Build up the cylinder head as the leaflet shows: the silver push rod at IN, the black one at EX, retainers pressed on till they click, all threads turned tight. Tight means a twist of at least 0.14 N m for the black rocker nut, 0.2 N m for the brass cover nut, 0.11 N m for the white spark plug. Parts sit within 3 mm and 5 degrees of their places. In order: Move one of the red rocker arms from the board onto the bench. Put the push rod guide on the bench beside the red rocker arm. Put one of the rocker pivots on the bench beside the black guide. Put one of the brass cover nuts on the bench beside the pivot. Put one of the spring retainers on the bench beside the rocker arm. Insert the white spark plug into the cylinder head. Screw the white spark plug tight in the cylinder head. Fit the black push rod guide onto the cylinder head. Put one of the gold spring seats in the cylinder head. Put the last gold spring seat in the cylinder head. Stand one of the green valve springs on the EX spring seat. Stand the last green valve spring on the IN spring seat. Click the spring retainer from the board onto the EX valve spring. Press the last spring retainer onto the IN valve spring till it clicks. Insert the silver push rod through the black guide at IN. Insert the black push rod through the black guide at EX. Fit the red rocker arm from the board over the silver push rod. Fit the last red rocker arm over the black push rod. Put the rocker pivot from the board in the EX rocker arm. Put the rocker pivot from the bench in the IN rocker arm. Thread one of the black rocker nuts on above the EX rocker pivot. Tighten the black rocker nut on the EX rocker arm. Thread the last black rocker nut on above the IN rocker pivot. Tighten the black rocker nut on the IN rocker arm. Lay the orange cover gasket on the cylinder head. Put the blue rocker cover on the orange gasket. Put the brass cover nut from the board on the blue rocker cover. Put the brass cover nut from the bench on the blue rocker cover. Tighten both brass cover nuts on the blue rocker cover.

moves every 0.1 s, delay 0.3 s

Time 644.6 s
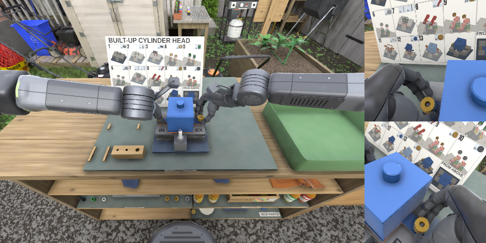C548 R517600346470594486459501591026t515527624i524567625m506567625r490540560l478540554e607540298 L478600346527594522562500421025t515473624i524433625m506434625r490459561l478460556e404542308 E500545

R500501502500496500500t500506500i500494500m500495500 Lt500501500i500505500m500504500
R500501502500501500500t500501500i500499500m500494500 L499502502500501500500i499500500m500504500
R500501502500506500500t500505499i500497499m500497499 L500502502500506500500t500495499i499502499m500501499
R500502502499516499500t501512496i499494498m500495497r500500498l500500498e511486489 L500502502499516500500t501487497i499505498m500502498r500500497l500500498e484491491
R500502500499525499500t502519494i498491497m500492496r500500497e511488488 L499502502499525500500t501485496i499506498m500503498
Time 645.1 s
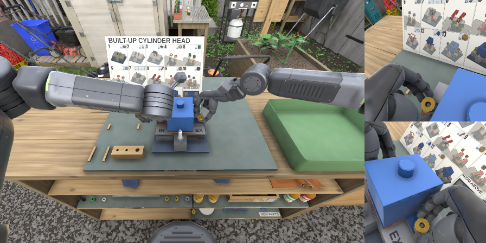C548 R516600347473594479439500580021t515528625i524564626m506564626r490540566l479539559e607543299 L478600346522594527578500437022t515474624i524437626m506437625r490460566l479461560e411543312 E500545

R500502500500530500500t502516495l501500497e510492490 L498502503500530499500t501489497r500500497l501500497e466493480
R500501500500533500500t502512497i499492498m500492497r500500497 L498501504500533499500t500488497i499507498m500504499r500500497
R500501500500536500500t502514496i499491497r500500497l501501498 L499501504500536500500t500487497m500505499l501499498
R499501500500537500500t502516495i498490497m499491496l500500498 L499502504500536500500t500485496i499508498r500500497l500500498e465497473
R499501500500537500500t503517495i498490497m499490496r500500497l500500498 L499502504499537500500r500500497l500500498e471491475
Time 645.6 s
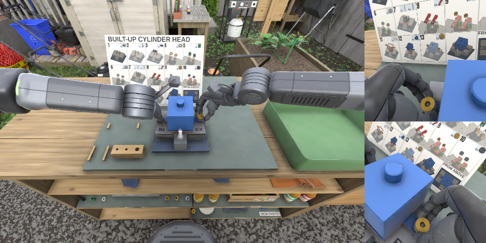C548 R517599346468594490473501596018t515531624i524564626m506564626r491540563l479539557e608540298 L478599346530594517549500413019t516471624i523437625m506437624r490460563l479461557e401541307 E500545

R499501500500537500500l500500498 L500502504499537500500t500484495i499509497m500506498l500500498
R499501500500537500500r499501497l500501498e468490519 L500502504499538499500r500499497l500499498e483490481
R499501500500535499500 L500502504499535499500
R499501500499532499500 L500502504500532499500
R499501500499530500500t503515496i499493498m500493497r500501499l500501499 L500501505500529499500t499487496i499507498m500505498r499499499l500500499
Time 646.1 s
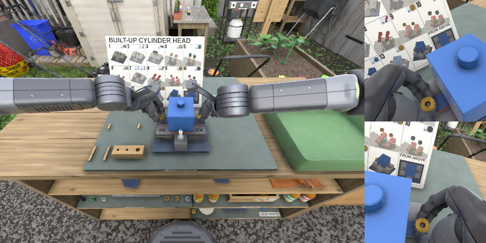C548 R517600346469594515544500590019t514530624i524563625m506566626r490540558l479540553e596540307 L478600346533594492478499403018t516470624i524437625m506437624r491460559l479460553e388540296 E500545

R499501501500520500500t500507498i499497499m500498499l500500499 L500501504500520500500t500495498i500503499m500502499
Rt499500500i499500500m500502501r500500501l500500501 L500501503500507500500t501500500i500499500m500499500r500500501l500500501
R500501502499491500500t499499500i500501500m500503501r500499501l500499501 L499501502500491500500t500501500i500499500l500500501e489490489
R501501503499478500500t500499500i500502500m500503500e524490487 L499502501500478500500t500501500i500498500m500498500e488489487
R501501503499470500500t500499500i500502500m500503500 L499502500500471500500t500501500
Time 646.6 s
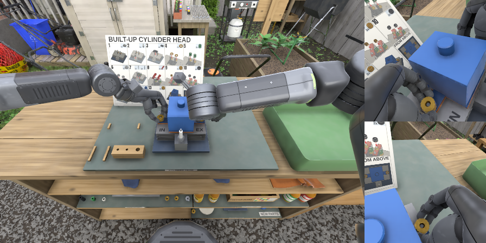C548 R517600346478594526576499565020t515528625i524563626m506563626r490541557l478541552e584540313 L478600346528594480442500419020t516472624i524437625m506437624r490458557l478459552e388543297 E500545

R500502503499467500500t499498500i500503500m500503500 L499501500500468500500
R500502503499466501500t499499499e538496477 L499500501500466500500
R499502503500465501500 L499501502500465500500t500499500
R498501504500463500500i500501500r500500502l501500502 L499501501500464500500
R498503504499461500500t501501500r500500504l501498503e527492476 L500501500500461500500
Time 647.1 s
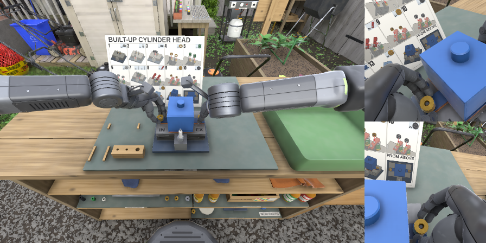C548 R517600346469594512536500593027t514525625i524566626m506568626r490540558l478540553e598540305 L478600346534594496488500401024t516473624i524435625m506434625r490459558l478459553e388541297 E500545

R498502504499461500500m500499499r500499504l501499505e520485479 L500501500500461500500
R498501504499464500500r500500502 L500502500500464500500
R498501505499467500500r500500502l500500503 L500502500499467500500e533490518
R498500506500469501500r500500502 L501501501499469500500
R499501505500474501500t500503500i500495500m500497500r500500503l500500502e510513494 L501502501499474501500t499501500i499503500m500502501r500501508l501502507
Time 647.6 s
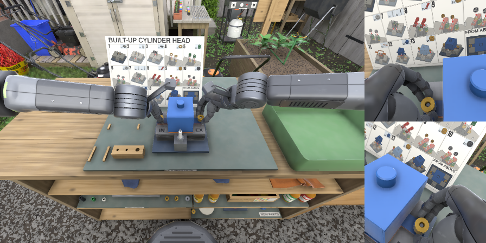C548 R517600346469594489470501595026t515526624i524567626m506567625r490540562l479539557e607538298 L478600346530594518552500415023t516473624i524435625m506435624r490459558l478459553e400541306 E500545

R500502503500486500500t500505500i500494500m500496500 L501503501499486501500i499504500m500503501
Ri500494500m500496500 L500502502499497500500i500504500m500504500
R499500502500501500500t500499500i500499499m500495500 Li500504500m500505500
R500501502500506500500t500502500i499497499m500499500 L500502501500506499500t500496499i500501499m500501499
R501501501500516499500t501509498i499494499m500497499r500501499l500500499 L500502502500516500500t501489498i499503499m500503499r500500498l500500498
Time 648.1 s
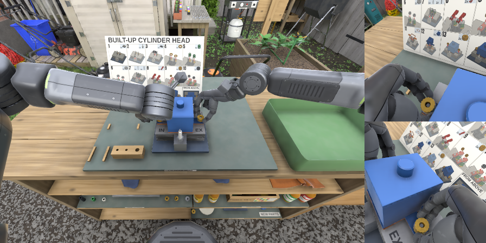C548 R516600346473594479439501579021t515528625i524564626m506564625r490540566l479539560e607543299 L477600346521594527578500438022t515474624i524438625m506437625r490460566l479461560e411540312 E500545

R501501500500525499500t502515496i499491498m500495497r500500497l501500497e512490488 L499502502499526500500t501483496i499506498m500506497r500500497
R500502499500530500500m500494497e511501491 L499502503499531500500t501484496i499507498m500507497l501500497e466494479
R500502500500534500500t503514496i498490497m500492497r500500497l501501497 L499502504500534499500t501484496i499509498m500508497r500500497l501499497
R500501500500537500500t503515495i497489496m500491496r500500497l501500497 L499502504500536499500i498509497m500508497r500500497
R499501500500538500500r500500497l500500498 L499502504500537499500l500500498e467496473
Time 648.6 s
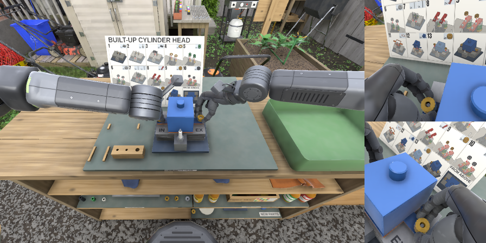C548 R517600346468594488467501594018t514531624i525563626m506564625r490540563l479539558e608541298 L478600346528594518554500416018t516471624i524438625m506438625r491460563l479461558e402540307 E500545

R499501500500538500500r500500497l500500498 L500502504499538500500t500484495r499500497l500500498e471494475
R499500500500537499500r500500497l500500498 L500502503499538500500
R499501500500537499500 L500503503500537500500r500499497l500499498
R499501500500534499500t504516495i499490497m498489496r499501498l500501498 L500502503500534500500
R499501500500532500500e467492516 L500502504500531500500e493490492
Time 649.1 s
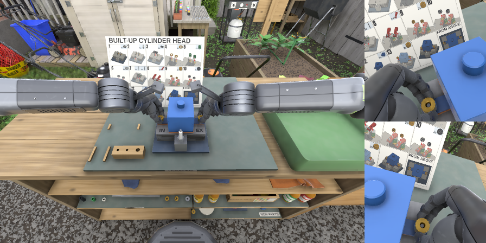C548 R517600346468594511533500594019t514530624i524562626m507565625r491540559l479539554e599542305 L478600346534594496489499401018t516471624i523438625m506439624r490460559l479461554e388542297 E500545

R499501500500530500500t503515496i499492498m499494498 L500502504500529500500t500487496i499508498m500507498l500499499e495499495
R499500501500519500500t501506498i499497499m501498499r501500500 L500501503500519499500t500494499i500503499m500503499l500500499
R499501502500506499500t499500500i499500500m501501500r501499501l500499501 L499502503500507499500t501500500i500499500m500499500l500500501
R500501502499490500500t499499500i499501500m501502500 L499502502500491501500t500501500r500500501
R500501502499478500500t500499500i500502500m500503500 L499502500499478501500t500501500i499498500m500498500l500500501e490483487
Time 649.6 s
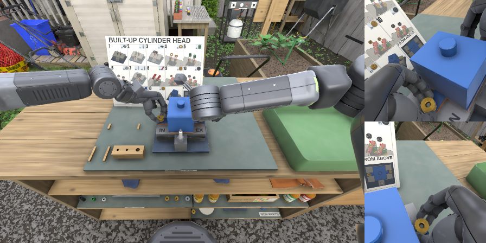C548 R517600346478594526576500565019t515529624i525562626m506562624r490541557l478540552e584542313 L478600346528594480442500419018t516472624i524438625m506438625r490459557l478459552e388543297 E500545

R501501502499471500500t500499500i500503500m500503500 L499502500499471500500t500502500i500498500m500498500
R500502503500467500500m500502500e536495479 L498502500500468500500
R499502504500466501500 L498501501500466500500t500500499
R499502504499465501500 L499500501500465500500m500501499
R499502504499464500500i500501500r500500501l501500501e533497475 L500500501500463500500t500499500
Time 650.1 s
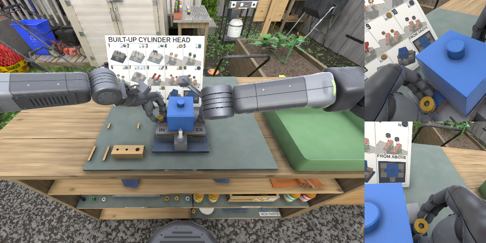C548 R517600346471594516547500588025t515526624i524565626m507566625r491540558l478539553e595542308 L478600346533594491475499403025t516474624i524435625m506434625r491459558l478460553e388539296 E500545

R498502504499462500500i500502500r499500503l501499502e527488477 L500500501500461500500
R498502504499461500500m500501501l501499502 L500501500500461500500
R498501504499463500500r499501505 L500502500500463500500
R498501505499467500500l500500502 L501502500500466500500i500499500m500499500r500501501l500501501
R499501505500469500500r500501503l500500502 L501502501499468500500t499500500m500499501r500500503l501502503e535493517
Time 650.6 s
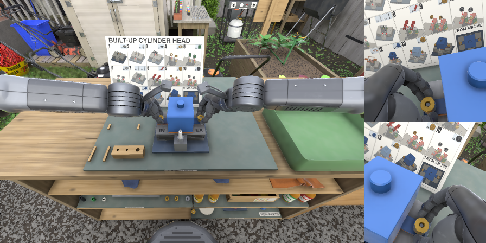C548 R517600346467594493482501598026t515526624i524568626m507566625r490539560l479539555e607541299 L478600346531594514541500409024t516473624i524435625m506434624r491459558l478460553e398539304 E500545

R499501505500473501500i500499500r500500502 L501502501499474500500
R499501503500485501500r500500502l500500502 L501502501499486500500i500499500r500500502l501500502
Lr500501502l500499501
R499501502 L499502501
Rl501501501
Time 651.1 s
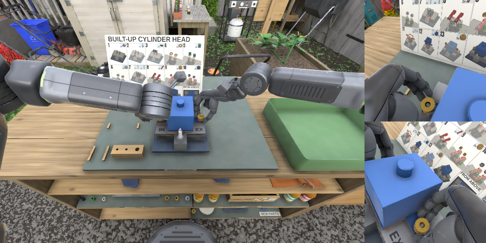C548 R516599346473594479438500579026t515526624i524567626m507567625r490540565l479538558e607545299 L478599346521594527579500438025t515473624i524434625m506433625r491459561l479461556e412539311 E500545

hold
Rt500502500i500497500m500498500 Lt500499500i500502500m500502500r499500503l500500503
Rt500505500i500493500m500495500 Lt500496500i500505500m500505500
R500502503500501499500t500505500m500494500 L500502502500502500500i500505500m500505500
R500502503500502499500t500505500i500498499m500499500 Lt500501500i500505500m500501500
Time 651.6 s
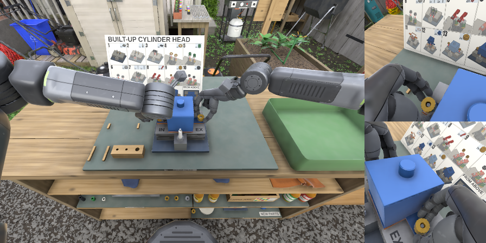C548 R516599346473594479438500579025t515526624i524566626m507567626r490540566l479539559e608545299 L478599346521594527579500439025t515473624i524433625m506434625r490460563l479461557e412539312 E500545

R500502502499503500500t501506498i499495498m499497498 L500502501500503500500t500499500i500501500m500502499
R501502502499512500500t501512496i498493497m499494497r500500497l500500498 L500502502499512500500t500491498i499503499m500505498r500499499l501500499
R501502501500523499500t502517494i498489497m499491496 L500502503499523500500t501484496i499506498m500507497r500500497l501500497
R501501500500530499500r500500497l501500497e510488489 L499502503500530499500t501484495i499508497m500508496e466492481
R500501500500534500500r500500497 L499502503500534499500m500508497r500500497l501500497
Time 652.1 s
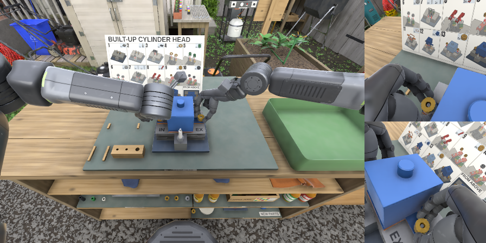C548 R516600346472594480445501583019t515530624i524563626m506564625r490540565l479539559e608543298 L478599346523594525573500432020t516472624i524437626m506436626r490460565l478461559e410539311 E500545

R500501500500537500500t502515496l501501498 L499501504500536500500t500489497i499505498m500506498r500500497
R500501500500537500500r500500497l500500498 L499501504500537500500l500500498e464499474
R500501501500537500500 L500502504500537499500t500487496i498506498r500499497l500500498e470496474
R499501500500537500500m500492497r500501497l500500498 L500502504499536499500t500486496i498507498l500500498e477491477
R499501500500537500500 L501502503499536500500t500483495i499508498m500506499r500499497l500499498e482490481
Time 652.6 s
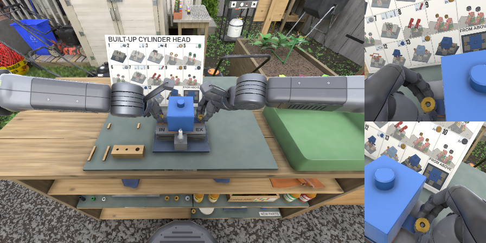C548 R517600346466594501502500600018t515530624i525563626m506564625r490540561l479540555e606541300 L478600346533594507521500402019t516471624i524438625m506438624r490460561l479460555e393540301 E500545

R499501500500535500500 L501502503500535500500t499486496i499507498m500505499l500499498
R499501500499532500500i498491497m499489496r500501498l500501498 L500502504500533499500t500484496i499508498m500506499r500499498
R499501500499530500500t502517495m500493498 L500502505500530499500t501484495m499508497l500499498
R499501501500523499500t501510498i499495499m500497499r500500499l500500499 L500501504500523500500t501491498i499504499m500505499l500500499
R499501501500511499500t500501500i500499500m500500499r500499501l500499501 Lt500499500i500500499m501500500r500501501l500500501
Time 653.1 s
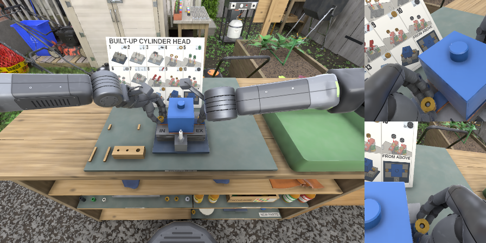C547 R517601346472594520557500582018t515529624i524562626m506563625r490541558l479540553e593541309 L478601347532594488464500407018t515471624i524438625m506437625r490459557l478459552e388539296 E500545

R500501502499497500500t500499500i500501500m500501500e504491497 L499502502500497500500t500501500i500499500m500499500
R501502502499483500500t500499500i500502500m500502500r500500501e519489490 L499502501500483500500t499501500i500498500m500498500
R501502502500473500500t500499500i500503500m500503500 L499502500499474500500t499502500i500498500m500497500e489492488
R500502503499467500500t500499500i500503500m500503500 L500501499499468501500i500498500
R500502504499463500500t500498499e524495486 L499501501500464500500t500500499e496503497
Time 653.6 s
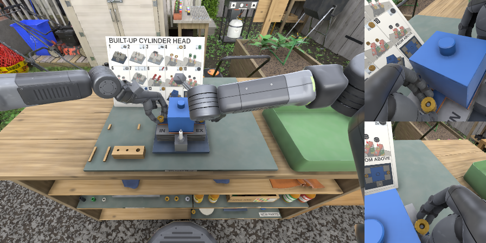C548 R517600346476594524569500572022t515526625i524563626m506564625r490541558l478540552e587541312 L478601346530594483451500413022t515473624i524436625m506436625r490460558l478459552e388540296 E500545

R499501504499462501500 L499500502501462500500
R499501503499461501500 L498501501500461500500t500499500
R499501504499460501500t500501500i500502500r500500502l501500502e532494473 L500499501500460500500
R498502504499459500500m500501500r500498503l500501504e522488478 L500501500500460500500i500499500m500499500r500500502l500500502
R498501505500462501500r500499506l500500504 L500501500500463500500
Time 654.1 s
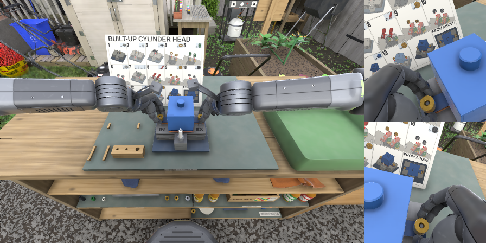C548 R517599346467594504513501599027t515524624i524566626m506566625r491541558l478540553e604541302 L478600346534594504512500401024t515473624i524434625m507433625r490460558l478459553e391541299 E500545

R498502505500467501500t500501500i499500499l500500503 L500503500500467500500t500501500r500499504l501502503
R498502505500470500500 L500503501499469500500r500500504l501502503
R498500505500473500500t500503500i500495500m500497500r499501503l501499503e509508494 L501502501499473501500t500497500i500504500m500504500r500500506l501501505
R499500504500484500500t500504500i500496500m500495500e511507492 L501501501499484501500t500495500i500505500m500505500e520494508
R500501503500495500500t500504500i500495500 L501502501499496500500t501500500i500505500m500505500
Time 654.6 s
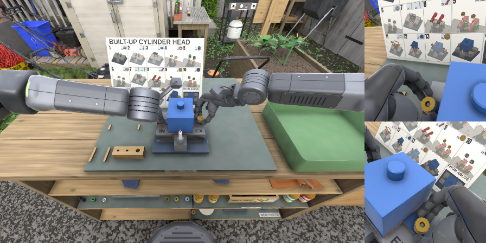C547 R517601347471594483451501587027t515526624i524567625m506567625r491540564l478540557e607542299 L478601346525594524569500428026t515474624i524433625m507432625r490459562l478461556e407543310 E500545

R500500502500501500500t500499500i500499500m500495500 Lt500501500m500501500
R500501502500505500500t500504499i500497499m500499499 L499502502500505500500t501492498i499503499m499504498r500500499l500500499
R501501501500515499500t501511497i499495498m500496498r500500497l500500498 L499502502500515500500t501485496i498505498m499506497r500500497l500500497
R501501500500524499500t502517495i499492497m500493496e509484488 L499502502500525500500t501480494i498507497m499508496l501500497e473492485
R500501500500530500500t502516495i498491497m500492496r500500497l501500497 L498501503500530499500t501482495i499508497m500507497r500500497
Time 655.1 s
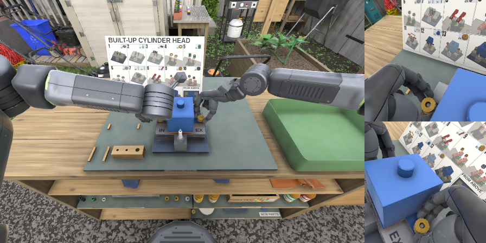C548 R517600346473594480441500581022t515527624i524564626m506563626r490540566l479539560e608544299 L478600346522594526577500436021t515473624i524438626m506436626r490459566l479461559e411542311 E500545

R500501500500533500500t502513497i498491498m500492497r500500497l501501497 L498501503499534499500t500483495r500500497l501499498
R499500500500535500500t503514496i498490497r500500497 L498501504499536500500l500500498e463496474
R499500500500536500500r500500497l500500498 L499501504500536500500r500500497l500500498e467495474
R499500500500538500500r500500497l500500498 L500502504500537499500t499483495l500500498e469495474
R498500500500538500500l500500498 L500502504499538499500m500505499r500500497l500499498
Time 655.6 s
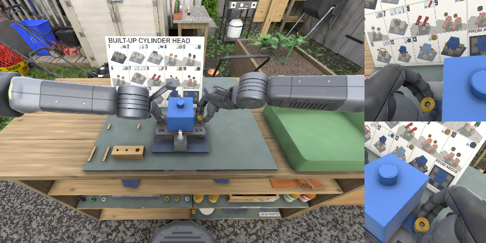C548 R517601346467594494484501599019t514530624i524564626m506564625r490540562l479540556e608541298 L478600346532594513538500408018t516471624i524438625m506437624r490459562l479460556e398542305 E500545

R498501500500538500500t503511497i499493498m499493497r500501497l500501498 L500502504499538500500
R499501500500535500500t504511497l500501498e467490518 L500502504500535500500t498483495r500499498l500499498e487490486
R499501500500533500500t504513497m499490496r500501498 L500502504500532499500
R498501500500530499500 L500501505500530499500t499485495i498507498
R498501501499521499500t501506499i499497499m500499500 L500501504500521499500t500493498i499503499m500503499
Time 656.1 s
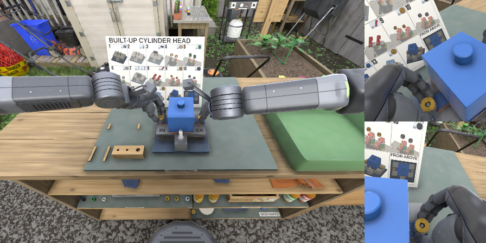C548 R517601346471594519554500584020t514529624i524563625m506565625r490541558l478540552e593540309 L478601346532594488467499406018t516471624i524438625m506437625r490459558l479459552e388541296 E500545

R498501502499508500500t499500500i499500500m500505502r500500501l500500501 Lt501500500i500499500m500500499r500501501l500500501
R500501503499492500500t499499500i500501500 L498502502500492501500t501501500m500499500
R501501503500478500500t500499500i500502500m501505501e525489487 L498502501500479501500t500501500i500498500m500498500e488487487
R501502503500471500500t500499500 L499501500500472500500t500501500i500498500m500498500
R500502503499468500500t500500499m500502500 L499501500500469500500t500501500
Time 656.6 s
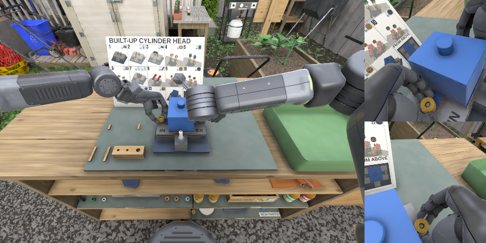C548 R517600346477594525573500568023t514527624i524564625m506565626r490541558l478541552e585541313 L479601346529594481445500416021t516473624i524436625m506436624r491460558l478459552e388543297 E500545

R499502503499466500500 L498501501499466500500
R499502503499465501500e536497475 L499501501500465500500
R499502503499464501500 L500501501500464500500
R499502504499461500500i500501500r500500502l500500501e529491475 L500501501500462500500e521492516
R498502504499460500500t501500500r500498503 L500500500500460500500
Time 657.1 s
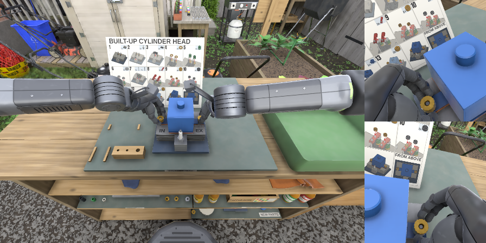C547 R517601346468594508525500597026t514526624i524565625m506568626r490541558l478541553e601541304 L478601346534594499499500400024t516474624i524434625m506434625r491460558l478459552e389541298 E500545

R498501504499463500500i500501500m500499499r500498503l500500502 L500501500500463500500i500499500r500500502l500500502
R498501504500467500500t501500501i500501500r500499503l501498503 L500503500499467500500m500499500r500500503l500500503e533491518
R498501505500469501500l501498503 L500502501499469500500t499500500m500499501r500501503l501502505
R498501505500473501500t500502501i500497500m500496500r500501505l501499505 L501502500499473501500t499497500i500503500m500502501r499500506l501502505
R499501504500484500500t500505500i500495500m500495500r500501504 L501502501500484500500t499495500i500504500m500504500
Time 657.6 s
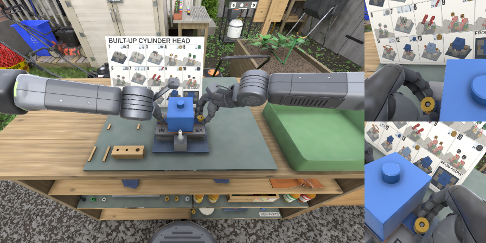C548 R517601347470594486460501592026t515526624i524567625m506567625r490539562l478540555e607540298 L478600346528594521561500420025t516474624i524434625m506434625r491460560l478459554e404541308 E500545

R500501503500496500500t500506500i500495500m500495500 L501502502500496500500t500495500i500505500m500505500l500500502
R499501502500501500500t500502500i500499500m500499500 L499502501499502500500t501500500i499505500m500505500
R500501502500505500500t501508498i499497499m500497499r500500499l500500499 L499502501499505500500t501498500i499500500m500501500
R501501502500515499500t501514496i499494498m500494497r500500497l500500497 L499502502500515500500t501491498i499503499m500503498l500500499
R501502500500524499500t502518494i499492497m500491496l501500497e512490488 L499502503500525500500t501484496i499505498m500505497r500500497l501500497e474491486
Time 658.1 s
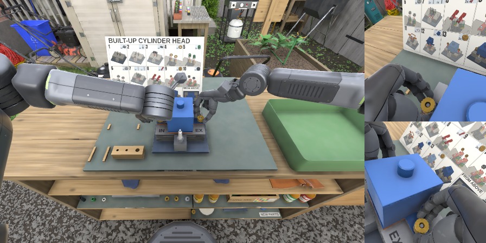C548 R516600347473594479440500580021t515528625i524564626m506564626r490540566l479539560e607543299 L478600346521594527578500437020t514472625i524437625m506436626r490460566l479461559e412541312 E500545

R500501500500529500500i498491497r500500497e512502490 L499502503499530499500t500486496i499506498e482490489
R500501500500534500500t503516495i498490497m499490496r500500497l501501497 L499502504499533499500t499485496i499507498m500505498r500500497l501499497
R500501501500537500500r500500497 L499502504500537499500m500506498r500500497l501500497
R499501501500538500500r500500497l500500498 L498502504500538499500t500484495i499507498l500500498
R499500501500537500500r500500497l500500498e484493512 L499502504499537500500t500482495i499508498m500507498r500500497l500500498
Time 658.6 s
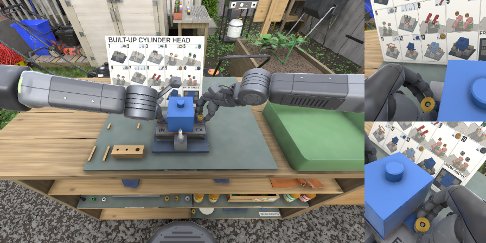C548 R517601346468594490472501596018t514531624i524564625m507564625r490540563l479539557e608542298 L478600346529594517550500414018t515471624i524438625m506437625r490460563l479461557e403540307 E500545

R499501500500538500500 L500503504499537500500i499508497r500499497l500500498e478491477
R499501500500538500500t503517495r500501497l500501498e469490519 L501503504499537500500m500506498l500499498e483489482
R499501500500535500500 L500503504499534499500r500499498l500499498e488492486
R499501500499532500500 L500502504500531499500
R499501500499529500500t505516495i499494498r499501499l500501499 L500502504500529500500t499485495i499507498m500506498r500499499
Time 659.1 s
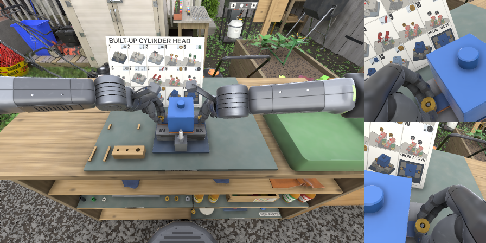C548 R517600346469594516544500590019t513530624i524562625m506566626r491540558l479540553e596542307 L478600346533594492478500402017t516471625i524438625m506438624r490459558l479460553e388539296 E500545

R499501501499520499500t502507498i499497499m500498499 L500501504500521500500t499493498i499503499m500503499
Rt499500500i500499500m501504502r500500501l500500501 L500501503500508500500t500501500i500499500m500499500r500500501l500500501
R500501502500492500500t499499500i500501500m501505502r501499501l500499501 L499502502500492500500e489491488
R501501502500479500500t499499500i500502500m500505501e525490488 L499502501500479500500t500501500i500498500m500498500e488487486
R501502502499471500500t500499500i500503500m500504500 L499502500500472500500t500502500i500498500m500498500
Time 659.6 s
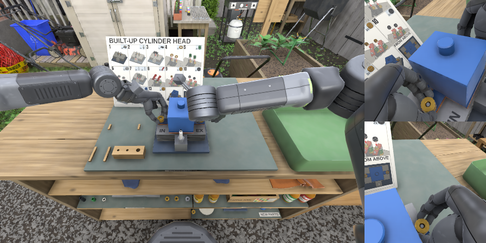C548 R517601346479594526576499565019t514528624i524563625m506563625r490541557l478541551e584543313 L478601347528594480442500419019t515471625i524437625m506437625r490458557l478459552e389542297 E500545

R500501503499466500500t499499500 L499501500500467501500t500502500i500498500m500498500
R500502504499463501500e541497474 L499501501499463500500i500498500e497506499
R499502504499462501500e539497473 L499500502500462499500
R498502503499461500500e533495474 L499501501500461500500i500500499
R498502503499460500500t501500500i500501500m500499500r500499502l500500502e527489477 L500500501500461500500i500501500
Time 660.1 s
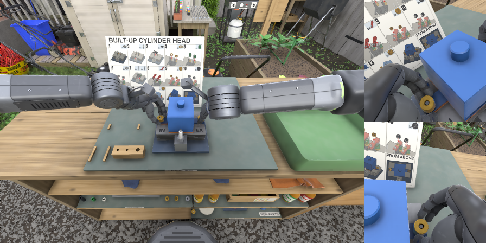C548 R517600346469594512535500594027t513525625i524566625m506569626r491540558l478540552e599542306 L478601346533594495489499401025t515474625i524434625m506433625r490459558l478459553e388541297 E500545

R499502504499460500500m500499499r499500504l500500503 L500501500500461500500i499500500r500501503l501501502
R498501505500464501500m500499499r499500503l500500503 L500502500500464500500r500501504l501502503
R497500505500467501500r500500502 L500502500500467501500r500501504l501502503
R498501505500469500500t501501500r500500502l500500502 L501502501499468501500r500500504l501501503e534492517
R499501505500476500500m500499500r500500502e507508495 L501502501499476500500t500499500r500499503l500500502
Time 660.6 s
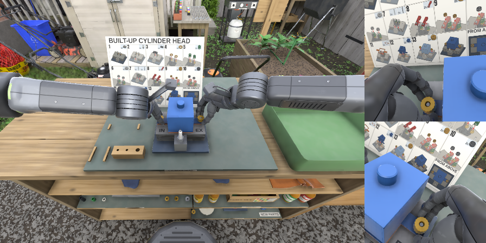C548 R517601346468594490473501596027t514525625i524567626m506568626r490540560l478540555e607541299 L478600346530594517549500413026t515474625i524434625m506433625r490460560l478460554e398542305 E500545

R500501503500487500500r500500502l500500502 L501502501499488500500m500499501r500500502l500500502
R500502502r500500502 Lr500500502
Rr500500502 Ll500500501
Rr500500502l501499502 L500502501500500500500l500499501
hold
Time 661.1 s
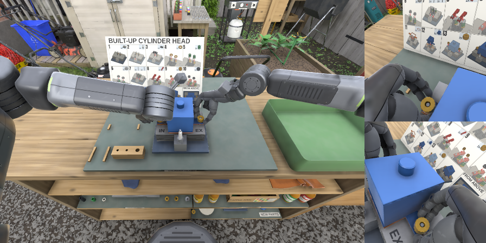C548 R517601346474594478438501578026t514526625i524567625m506567625r490540564l478540558e607546299 L478601346521594527579500439026t515474625i523433625m506432626r490460565l479462558e411543312 E500545

hold
R500502503500501500500t501506500i500495500m500495500 L500502502499501500500t500494500i500503501m500506500
R499502503500502500500 L500502502499502500500
R499501503500502500500t500506500i500494500m500495500 L500501502500502500500t500499499i500504500m500506499
R500501503499504500500t500505498i499498499m500498499 L500501502500504500500t500500499i500507499m500501499
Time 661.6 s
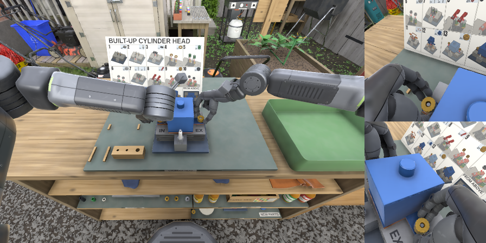C547 R517601347474594479438500578026t514526625i524567625m506567625r490540566l479539559e607546299 L478601346521594527579500439025t515473625i523433625m506432626r490460566l479461559e412543312 E500545

R500502502499514499500t501512496i499496498m500496497r500501498l500500498 L499502503500514499500t500493498i500503499m500503498
R500502500500524499500t502518494i498493497m500493496r500500497e511490487 L499502503500525499500t501486497i500504499m500506498r500500498l500500499
R500501499500531500500t502518494i499492497l501500497e512506490 L499501503500533499500t502480495i499506498m500508497r500500497l501500497e464493478
R500501500500535500500t503517495m499492497r500500497e508517495 L499501504499536500500t501484496i499506498m500507498
R500501501500539500500i498491498m499491497r500500497l501501498 L499502504499539500500t501483495i499507498m500508498r500500497l501499497
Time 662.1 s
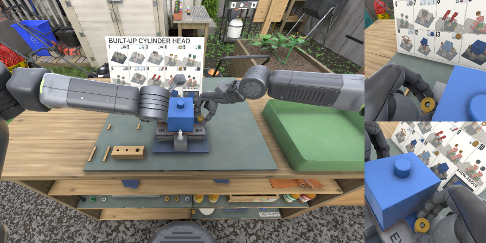C548 R517601346470594484455501589018t514531624i524564625m506564625r490540564l479539558e608543298 L478601346526594522564500423019t515471625i524437626m506437625r490460566l479461559e405543309 E500545

R499501501500544500500t504515496r500500497l500500498 L500502504500543499500t500484496i499506498m500506498r500500497
R499500501500546500500i498490497r500500497l500500498 L500503504500546499500t500482495i499507498m500506498l500500498e468492472
R499500501501542500500 L501503504500543499500t499480494i498508498r500500497l500500498
R499501500500535500500t503514496i499493498m500492497r500500498l500500498 L502502504500536499500t499483495i498507498
R500501501500522500500t501506499i499498500m500496499r499500500l501500500 L502502503500522499500t499494498i500503499m500501500r500499500l500499500
